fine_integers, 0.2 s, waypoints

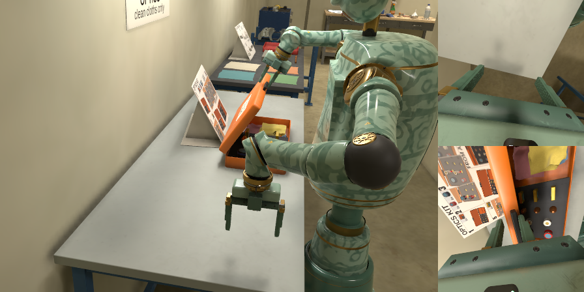R 341 -490 285, 43 1 -90, -90 -1 -43, 32. L 279 360 139, 0 -1 -100, -100 -4 0, 110. Base. Camera 224 1215 726, 16 -90 -40, -98 -19 5
34089,-49013,28529,-19857,19653,-4370,3180,27875,35995,13861,22659,-21712,95,10976,0,0,0

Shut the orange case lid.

31991,-49084,27114,-19702,19507,-4588,3579,27890,35990,13856,22658,-21711,93,10976,4,25,3
